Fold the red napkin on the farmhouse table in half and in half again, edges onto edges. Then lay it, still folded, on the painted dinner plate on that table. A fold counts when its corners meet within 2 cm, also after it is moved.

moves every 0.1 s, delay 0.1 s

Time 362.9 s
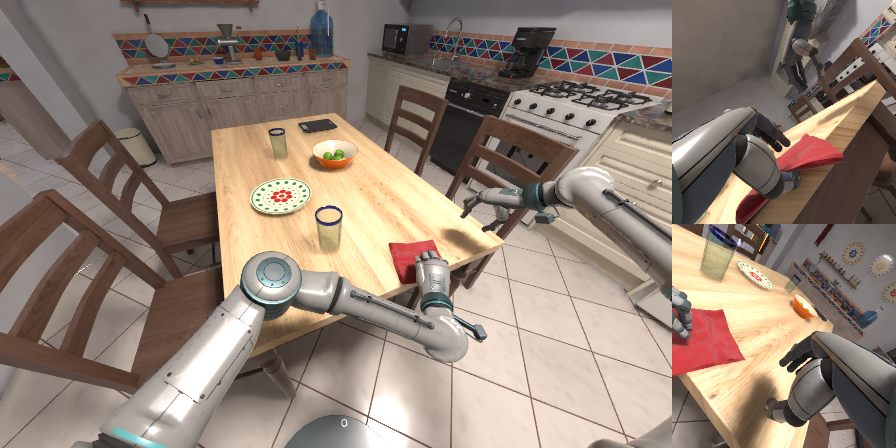C544 R599613369491599510435486575050t515515622i521580623m504580623r487580620l472582606e617574263 L563633341514572568485569429032t515477622i521430623m504429623r488430619l472428608e470585301

L499502498498500500500t500496500i500505500m500504500r500505500l500502500
L499502498t500496500m500504500r500504500l500505500
L500502498499500500500t500496500i500505499m500504500r500505500l500506500
L500502498t500496500m500504500r500504500
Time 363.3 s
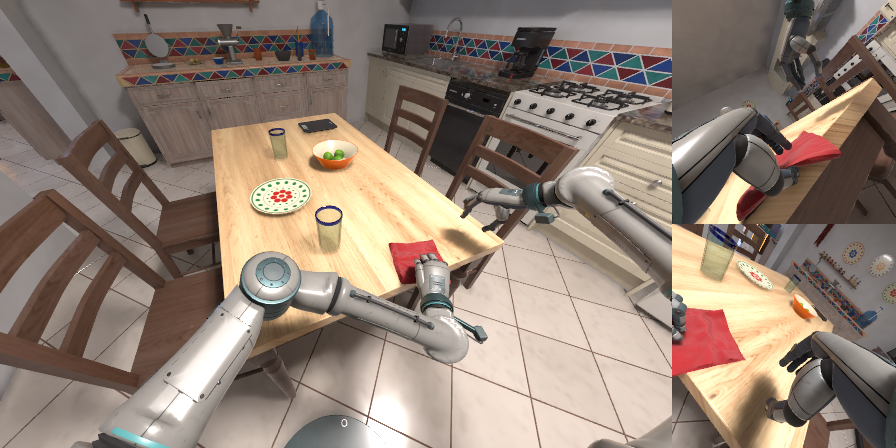C544 R599613369491599510435486575050t515515622i521580623m504580623r487580620l472582606e617574263 L563633340514574566485567428023t515472622i521436623m504434623r488435619l472432608e470585301

L500502498t500495500i500505499m500504500r500505500l500505500
L499502498t500495500i500502500m500504500l500505500
L499502498t500495500m500504500r500505500
L499502498t500495500m500504500r500505500l500505500
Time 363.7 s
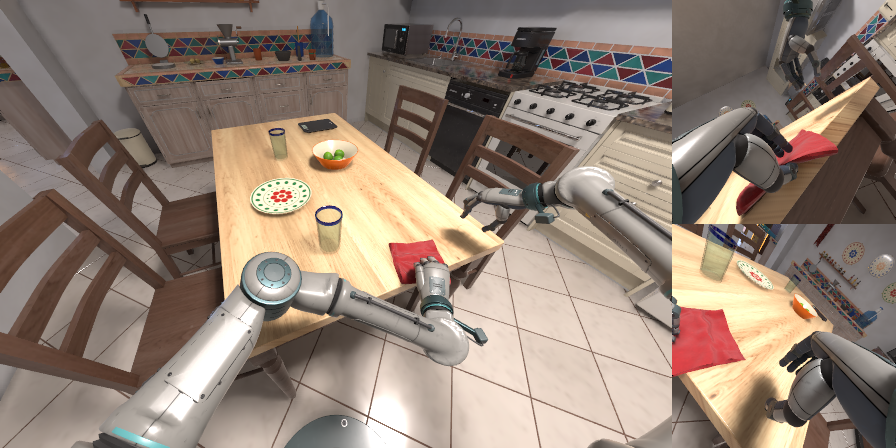C544 R599613369491599510435486575050t515515622i521580623m504580623r487580620l472582606e617574263 L563634339514574566485567427012t515467622i521440622m504439623r488441619l472439608e470585301

L500502498t500496500i500504499m500504500r500505500l500505500
Lt500495500m500504500r500505500l500505499
Lt500495500i500504499m500504500r500505500l501505499e500504500
L500498502498500500500t500495500m500504500r500505500l501505499
